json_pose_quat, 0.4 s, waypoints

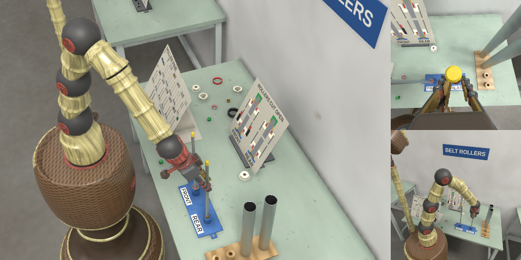R 535 -130 258, 36 20 -91, 49 -87 0, 26. Base. Camera 691 -1049 1539, -13 67 -73, 99 16 -3
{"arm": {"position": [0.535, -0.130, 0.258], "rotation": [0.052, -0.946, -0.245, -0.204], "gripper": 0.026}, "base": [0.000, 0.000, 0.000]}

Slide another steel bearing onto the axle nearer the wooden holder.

{"arm": {"position": [0.534, -0.129, 0.129], "rotation": [0.051, -0.946, -0.245, -0.204], "gripper": 0.017}}
